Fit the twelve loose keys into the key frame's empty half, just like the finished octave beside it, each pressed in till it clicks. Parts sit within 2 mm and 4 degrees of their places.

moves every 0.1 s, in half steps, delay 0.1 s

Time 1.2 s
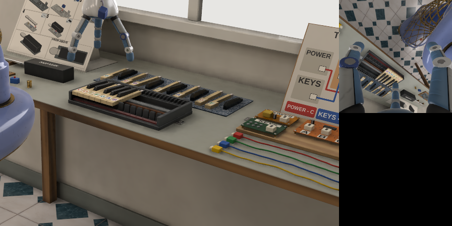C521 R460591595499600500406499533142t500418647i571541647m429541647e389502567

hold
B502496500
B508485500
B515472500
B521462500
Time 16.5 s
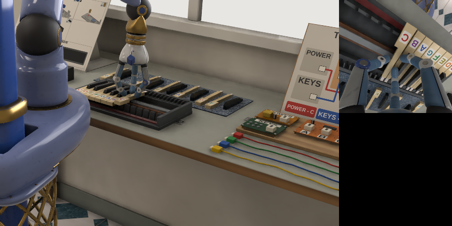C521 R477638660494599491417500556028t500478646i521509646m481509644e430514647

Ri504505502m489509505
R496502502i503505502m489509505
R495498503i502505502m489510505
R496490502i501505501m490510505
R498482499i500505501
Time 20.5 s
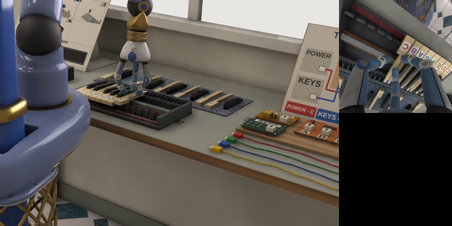C521 R478635654494599490417501556029t500478646i519512647m480511646e430512643

R501506498
R500508500
R500508500
R500506500
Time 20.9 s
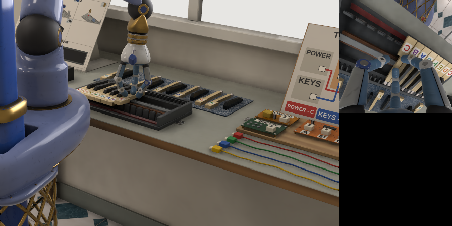C521 R478636654494599490417501556029t500478646i519512647m481511646e431512644

R497504500
R497504500499500502500m499500502
R497504500m499501502
R496504502
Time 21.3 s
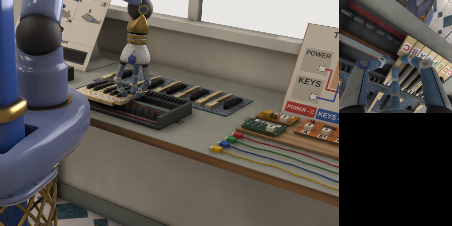C521 R478637654494599490417500556028t500478646i519511647m481510645e431513644

hold
R497506500m498504502
hold
Rm497505503
Rm497506503
hold
Rm496507503
Rm496508504
Rm495508504
R496506499501500498500m495509504
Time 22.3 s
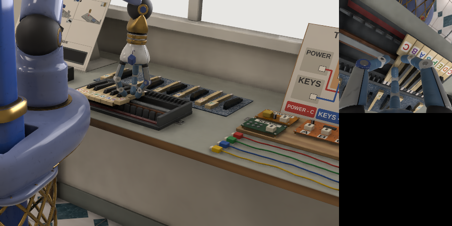C521 R478637655494599490417500556027t500478647i519511647m482508646e431513644

R496506499503500497500
R496506499503500497500m494510504
R494506500503500497500m494511504
hold
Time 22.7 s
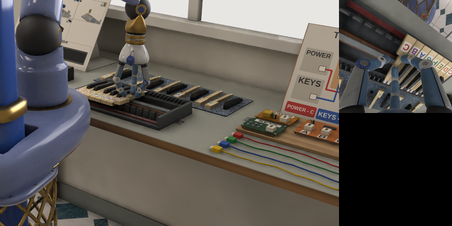C521 R477637655496600493417501556027t500478647i519511646m482509646e431512643

R495506503
R495506503m493511503
Ri501501501
R494506500m492511503
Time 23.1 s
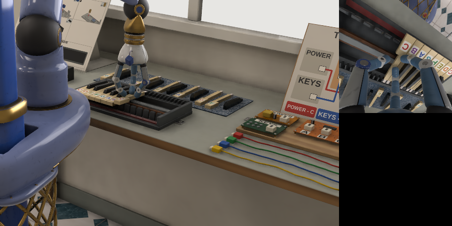C521 R477637655497600493417501556027t500478647i519510646m482510646e430511642

hold
R497506500
Ri502502501
hold
Ri502502501
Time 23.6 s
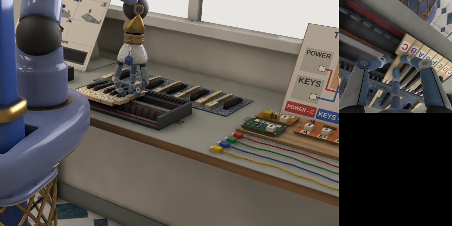C521 R477637655497600493417501556029t500478647i519510646m481513646e430511642

Ri502503501
R497502497496498505500m493507503e496506510
R498494493492498506500m493506503e497508513
R506492487493500505500i501500500m495504503
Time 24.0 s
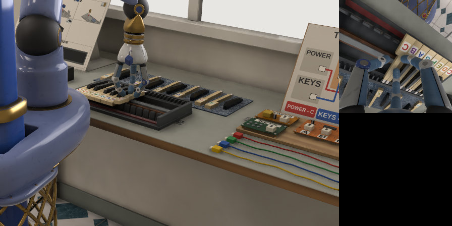C521 R476636655496600493417500556031t500478647i520512647m479515647e430511642

R513494482i499499500m498501502
R521496479m504494498
R527500475m508492497
R524506481m506493497
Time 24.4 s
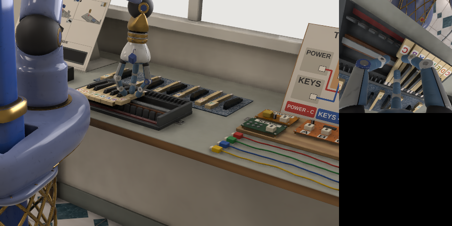C521 R479635651493599490417500556035t500478647i520512647m475518650e431511643

R518512489
R511516494
R505518497
R500512500
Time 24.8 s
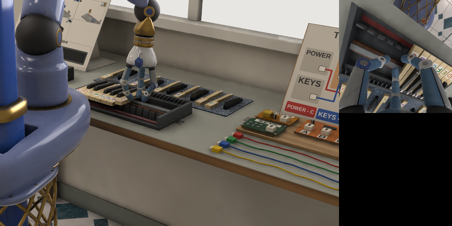C521 R483637648493599490417500556029t500478647i519512647m480512647e435513644

R496506502
R495502503
R493500505
R493500505
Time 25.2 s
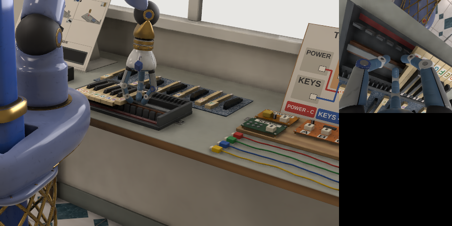C521 R482639648493599490417500556029t500478647i519512647m480511647e436514645

R495500503
R496500502i500501500
R496502502
Ri501502500
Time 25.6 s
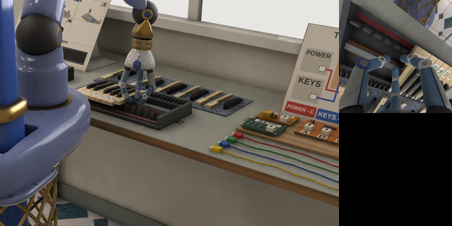C521 R481639649493599490417500556028t500478647i519510647m480511647e435513645

Ri501503500
R499500502i501504501
R499500502500500500500
Ri501505501
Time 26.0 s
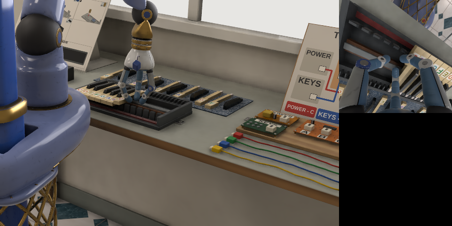C521 R481639649493599490417500556028t500478647i519509646m480511647e435513645

Ri501505501
hold
R500500500i501505501
R503500500
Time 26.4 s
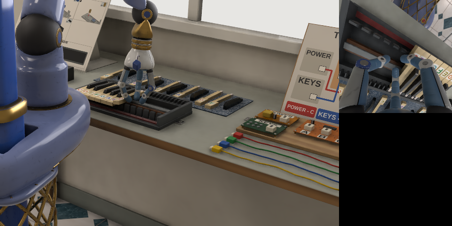C521 R481639649493599490417500555028t500478647i519510646m480511647e435513645

R503494500
R503486500i501504501e487496497
R499482504e483494496
R494480510i500499500
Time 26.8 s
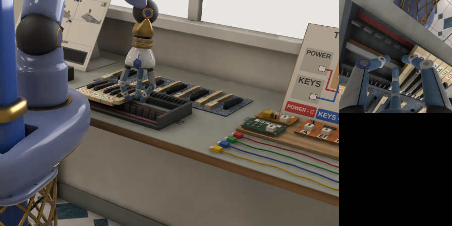C521 R482637649493599490417500556030t500478647i520514647m480511647e434513644

R487486518i500497500
R485492524
R486498522
R490504515
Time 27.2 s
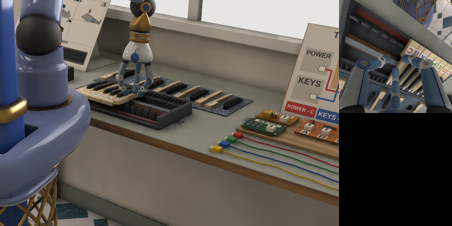C521 R479634653493599490417500556030t500478647i520512647m480511647e431512643

R493504508
hold
hold
R500506500501500498500
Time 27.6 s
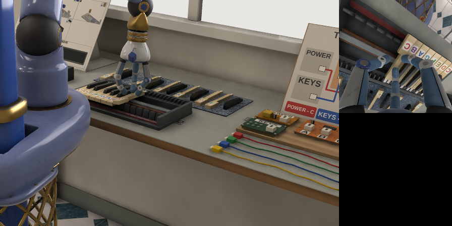C521 R478635655493599490417500556030t500478647i520512647m480511647e430512644

R499512502
R499512502
R499510502
R497512500
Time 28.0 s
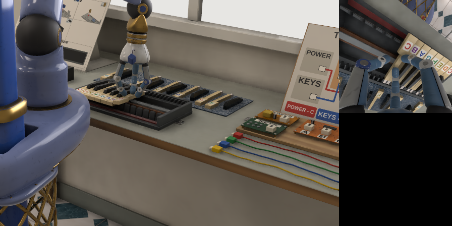C521 R478636655494599490417501556029t500478647i520512647m481511646e430513645

R496514499
R496516499i499500500m498503502
R497520500
R498522499m498505503
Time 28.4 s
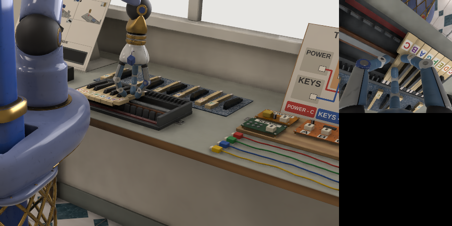C521 R477637656494599491417500556027t500478647i520510646m482508644e430513645

R498518499m497506504
R497518497m495507505
hold
Rm494509506
Ri499501501m493510506
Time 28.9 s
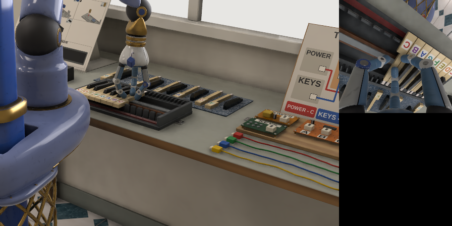C521 R477638656494599491417500556026t500478647i520511646m484507644e431514646

Rm492510507
Rm492511507
R497514497t500498500i500502501m489513507
R497494497i501502501m488514507
R498474499t500499500i501502501m487515507
R509470505i501500500
R525476514498500499500m501498499e499504507
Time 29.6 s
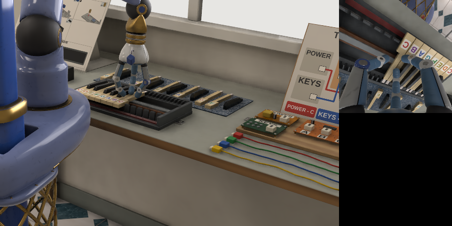C521 R477636656494599491417500556037t500476647i520512647m475518650e430512644

R550482527501502498500m506492496e513516525
R572484539m507491496
R584490543503500497500
R586496548504500495500
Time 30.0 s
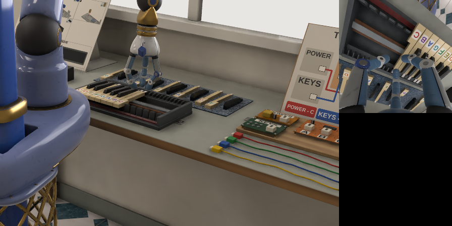C521 R487631661495599491417501556034t500476647i521512647m477514648e433515647

R586498548505500497500
R587500546505500497500
R587500546505500497500e552548529
R586500548505500497500
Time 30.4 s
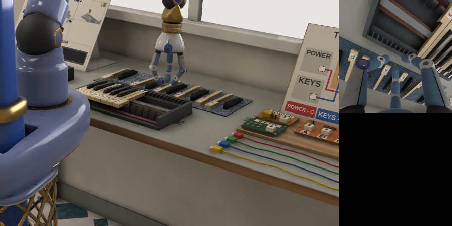C521 R506631672496600493417501556032t500476647i521512647m479512647e444523654

R586502548505500497500
R587504546505500497500
R586512545505500497500
R578522544505500497500
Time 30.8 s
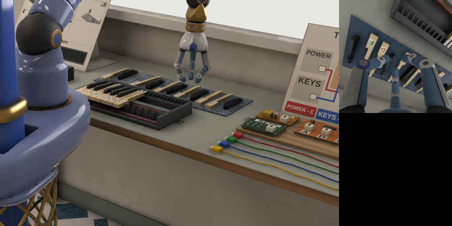C521 R526631682498600496417500556032t500476647i521512647m479512647e457536659

R559526532504502495500
R536526520
R515522510504500498500
R506520502
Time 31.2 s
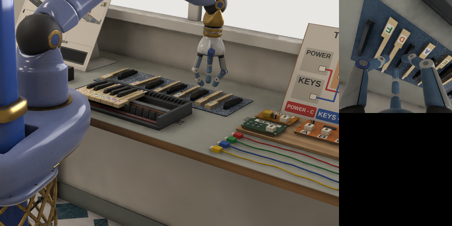C521 R538636689499600497418501557032t500476647i521512647m479512647e468548660

R500514500
R500508500
R500504500
R500502500
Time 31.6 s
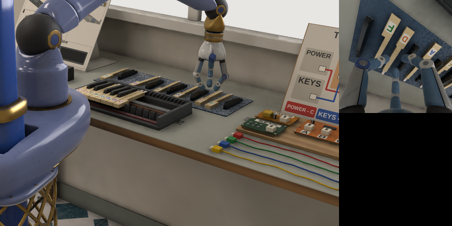C521 R539640689499600498418500557032t500476647i521512647m479512647e469549660

hold
hold
hold
R502506504501500498500
R503514505503500497500e498510509
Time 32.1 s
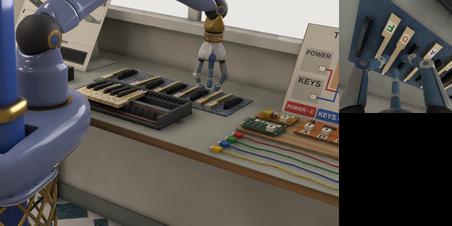C521 R539640689500600499418500557032t500476647i521512647m479512647e469549660

R502520504
R500524503
R502524501
R500522500
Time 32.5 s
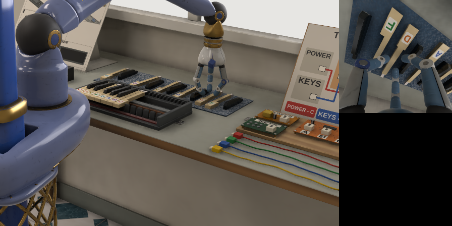C521 R540645690501600500418501557032t500476647i521512647m479512647e469552662

R500516500
R500510500
hold
hold
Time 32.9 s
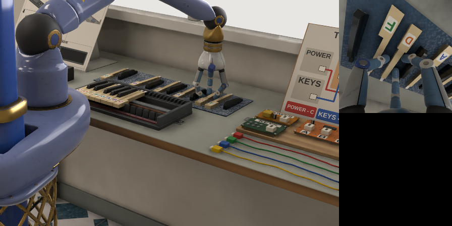C521 R540648690501600500418501557032t500476647i520512647m479512647e469554662

Rt500503500i498498500m503498500
Rt500505500i496497500m505497500
Rt500505500
Rt500505500i496498500m505497500
Rt500505500i496498500m505497500
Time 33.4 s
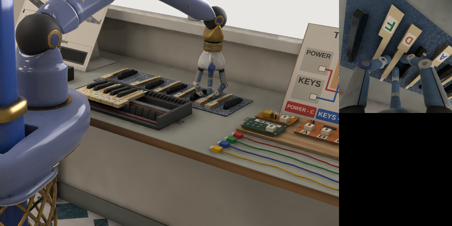C521 R540648690501600500418501557024t500480647i518510647m483510647e469554662

Rt500499500i495498500m505497500
Ri500500499m506496500
Rt500499499i501500499m506496499
Rt500502499i499499500m502498499
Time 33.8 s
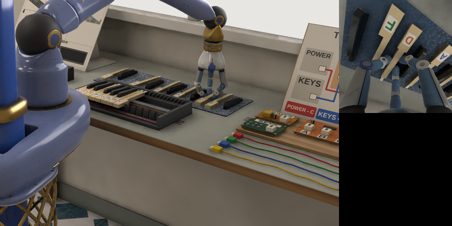C521 R540647690501600500418501557020t500480647i515509647m486509648e469554662

Rt500511496i488493495m511493494
Rt500520491i478487487m520488486
Rt500525486i473484480m527484479
Rt500523487i479485483
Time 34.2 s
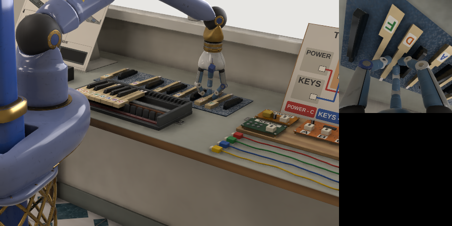C521 R540648690501600500418501557009t500482646i507507644m494507645e469554662

R500492500t500523487
R500478500
R500462500
R496454499
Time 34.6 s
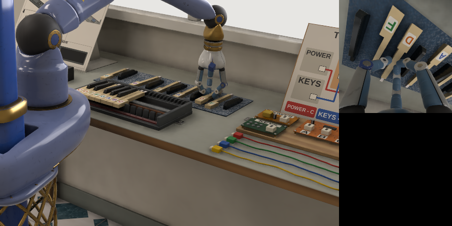C521 R540646690501600500418501557007t500483646i506507643m495507644e469553662

R488456492
R476458485499498502500
R455458472
R433460461496500502500e439434495
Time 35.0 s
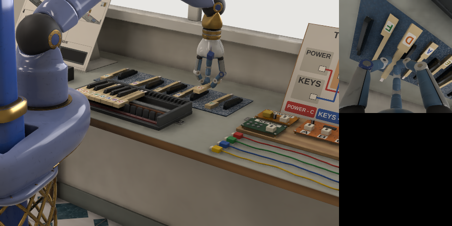C521 R537636689501600500417501556007t500483646i506507643m495507644e466545660

R423472455493500502500e433440495
R419488454493500502500e438446489
R420496452493500505500e444452486
R418498451493500505500
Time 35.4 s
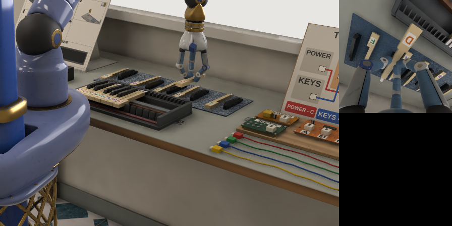C521 R521630679500600497417502556007t500483646i506507643m495507644e452531658

R417500452
R417500452493500502500
R420500452492498503500
R419502454493498505500
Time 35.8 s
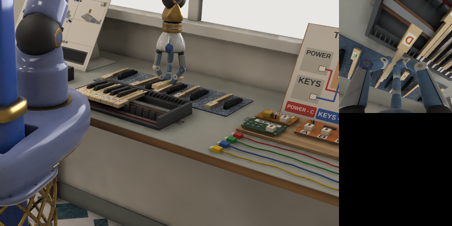C521 R503630669499600494417502556007t500483646i506507643m495507644e440520652

R421506453495500503500e456472475
R427508456493500502500
R445508469
R467508480496500502500
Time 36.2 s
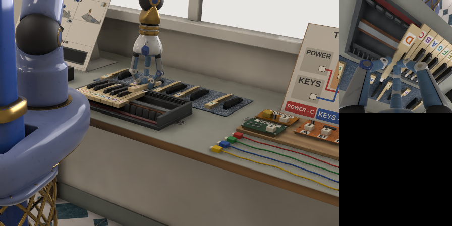C521 R486631659497599490417503555007t500483646i506507643m495507644e431513646

R485510490
R496512499
R500510500
R500506500
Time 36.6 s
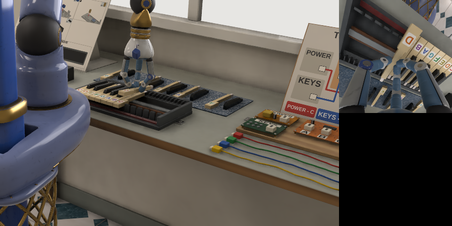C521 R481633656496599489417503555007t500483646i506507643m495507644e429513645

hold
hold
hold
R503502500502502501500
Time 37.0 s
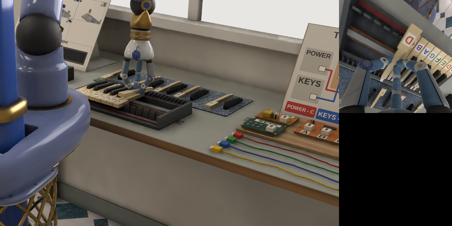C521 R481634656496599489417503555007t500483646i506507643m495507644e430513646

R504506498
R505508497503502500500
R504508498
R503510500500502500500
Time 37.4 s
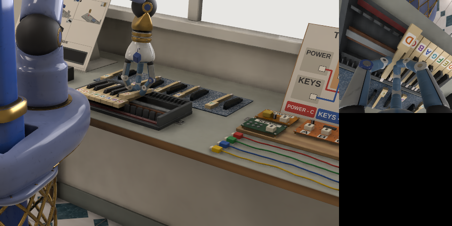C521 R482636656496599490417502556007t500483646i506507643m495507644e431514646

R500512500
R500510500
R500508500
R500506503
